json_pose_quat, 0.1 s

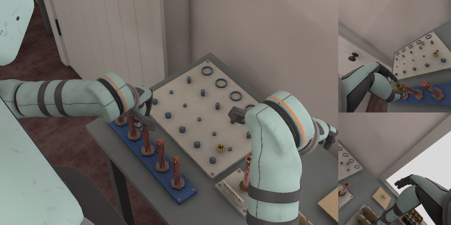R 449 -130 269, 0 0 -100, 100 0 0, 81, tips 13 -10 103, 18 89 104, 3 90 105. L 347 202 124, 0 0 -100, -84 -55 0, 16, tips 12 -19 105, 12 -60 106, 5 -36 62. Base. Camera 2 -404 998, 35 52 -78, 79 -61 -4
{"right": {"position": [0.449, -0.130, 0.269], "rotation": [0.000, -0.707, -0.707, 0.002], "gripper": 0.081, "thumb": [0.013, -0.010, 0.103], "index": [0.018, 0.089, 0.104], "middle": [0.003, 0.090, 0.105]}, "left": {"position": [0.347, 0.202, 0.124], "rotation": [0.000, -0.879, 0.477, 0.002], "gripper": 0.016, "thumb": [0.012, -0.019, 0.105], "index": [0.012, -0.060, 0.106], "middle": [0.005, -0.036, 0.062]}, "base": [0.000, 0.000, 0.000]}

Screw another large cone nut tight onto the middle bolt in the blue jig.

{"right": {"rotation": [0.000, -0.707, -0.707, 0.001]}, "left": {"position": [0.346, 0.201, 0.123], "rotation": [0.000, -0.877, 0.481, 0.002], "gripper": 0.007, "thumb": [0.012, -0.025, 0.105], "index": [0.012, -0.054, 0.106], "middle": [0.005, -0.037, 0.062]}}
